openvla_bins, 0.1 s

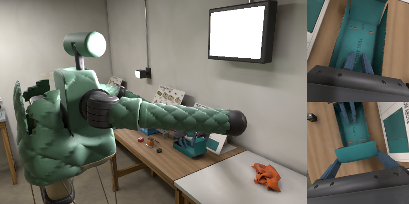R 313 274 1613, -14 82 55, 86 -18 48, 107. L 232 336 1776, 33 91 -25, -85 18 -49, 21. Base. Camera 832, -4 -96 -27

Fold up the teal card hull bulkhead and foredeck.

129 122 125 128 129 129 252 128 128 128 128 128 128 50 128 128 128
